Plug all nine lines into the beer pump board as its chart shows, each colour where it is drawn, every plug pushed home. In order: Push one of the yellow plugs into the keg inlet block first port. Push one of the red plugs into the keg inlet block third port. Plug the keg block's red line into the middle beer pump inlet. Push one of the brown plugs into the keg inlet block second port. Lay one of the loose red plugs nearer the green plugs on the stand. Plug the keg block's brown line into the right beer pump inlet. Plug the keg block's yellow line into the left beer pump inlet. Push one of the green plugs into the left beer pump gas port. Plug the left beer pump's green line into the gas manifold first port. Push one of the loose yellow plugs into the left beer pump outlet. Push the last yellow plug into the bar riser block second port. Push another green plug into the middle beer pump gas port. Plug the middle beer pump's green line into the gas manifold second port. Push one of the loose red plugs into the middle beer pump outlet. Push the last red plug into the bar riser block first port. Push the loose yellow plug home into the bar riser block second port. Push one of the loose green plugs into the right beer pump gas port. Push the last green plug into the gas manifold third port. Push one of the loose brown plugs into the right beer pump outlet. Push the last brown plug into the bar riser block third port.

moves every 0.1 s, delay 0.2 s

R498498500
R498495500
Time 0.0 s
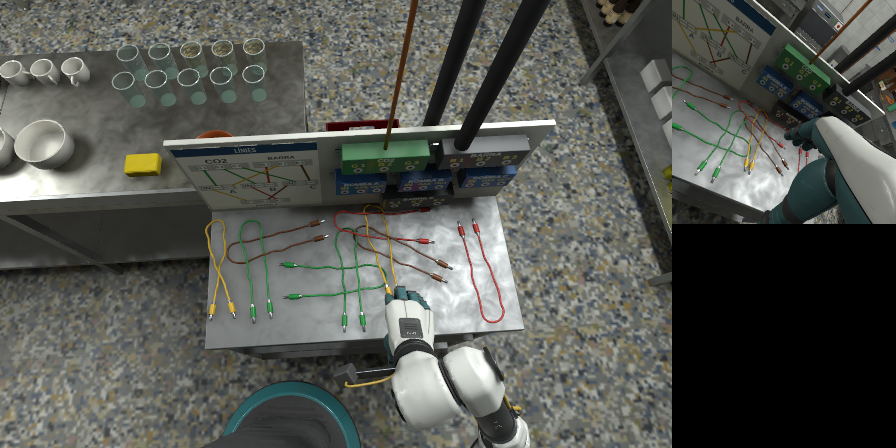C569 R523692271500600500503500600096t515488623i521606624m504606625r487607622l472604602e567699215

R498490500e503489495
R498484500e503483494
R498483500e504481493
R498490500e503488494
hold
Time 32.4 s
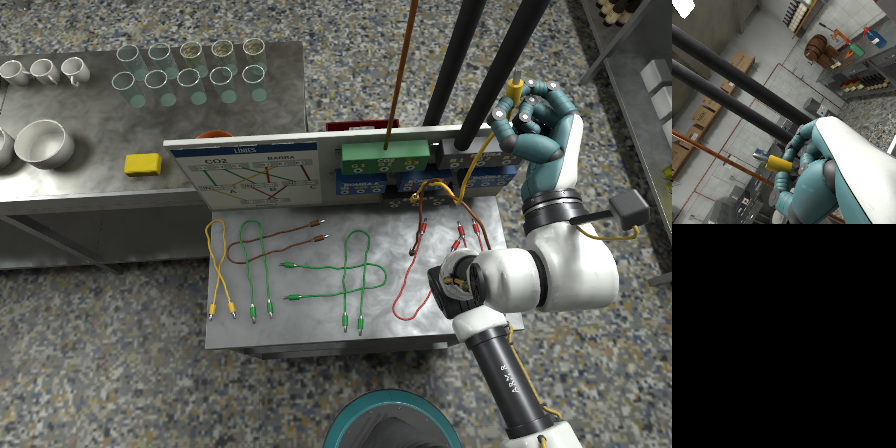C569 R547601328434495575575504566002t519536605i519560606m506546562r490543555l477542551e553681287

hold
hold
hold
hold
hold
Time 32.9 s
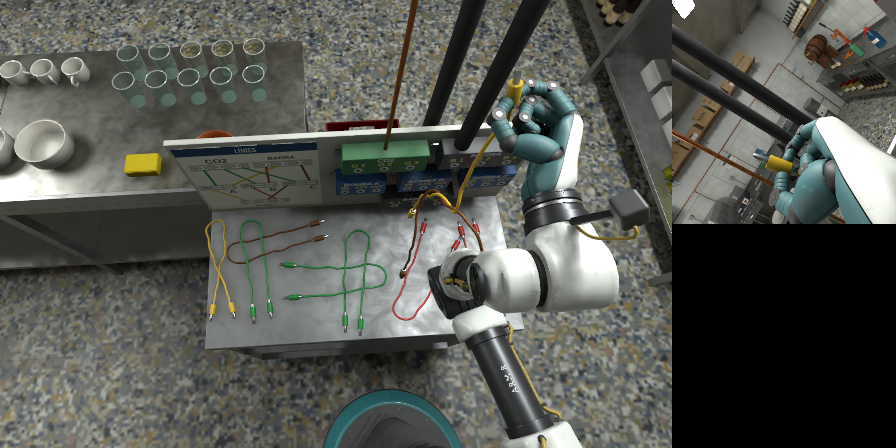C569 R547601328434495575575504566002t519536605i519560606m506546562r490543555l477542551e553681287

hold
hold
hold
hold
hold
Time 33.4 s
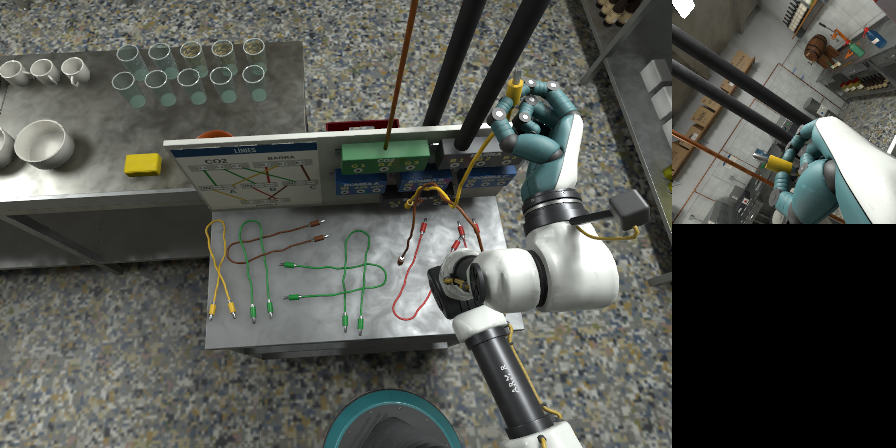C569 R547601328434495575575504566002t519536605i519560606m506546562r490543555l477542551e553681287

hold
hold
hold
hold
hold
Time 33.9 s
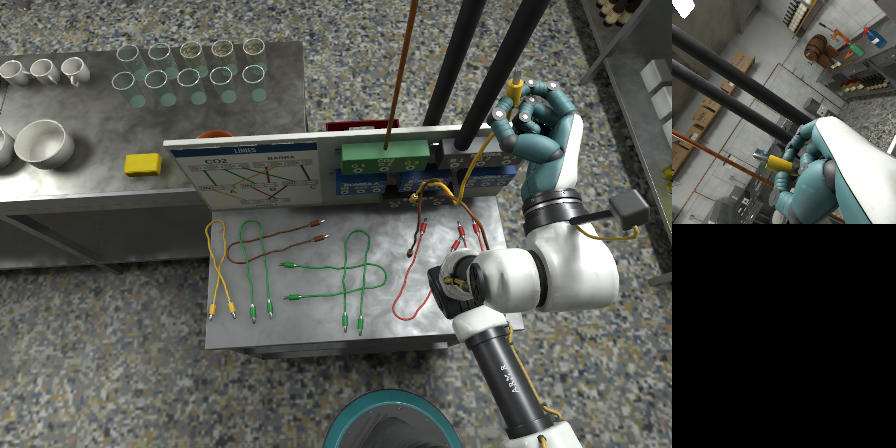C569 R547601328434495575575504566002t519536605i519560606m506546562r490543555l477542551e553681287

hold
hold
hold
hold
hold
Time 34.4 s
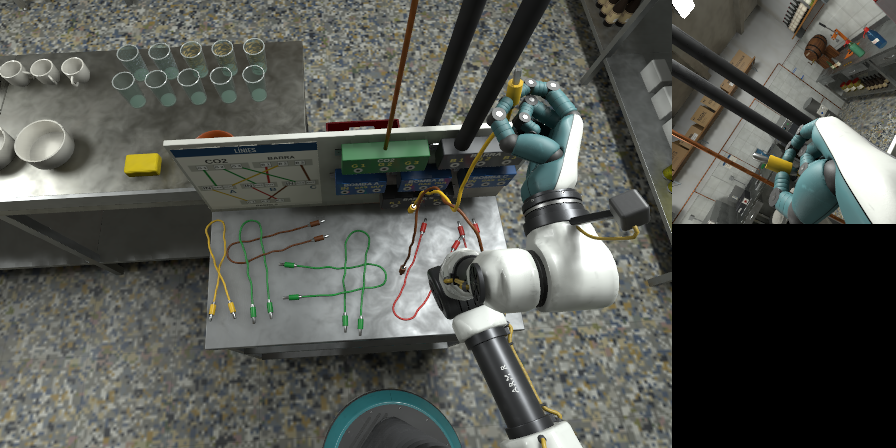C569 R547601328434495575575504566002t519536605i519560606m506546562r490543555l477542551e553681287

hold
Rt504521487
hold
hold
hold
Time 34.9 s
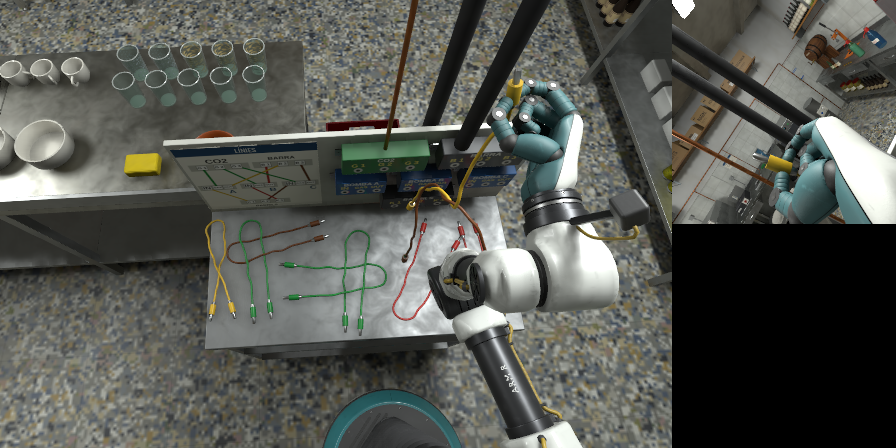C569 R547601328434495575575504566002t520536605i519560606m506546562r490543555l477542551e553681287

hold
hold
hold
hold
hold
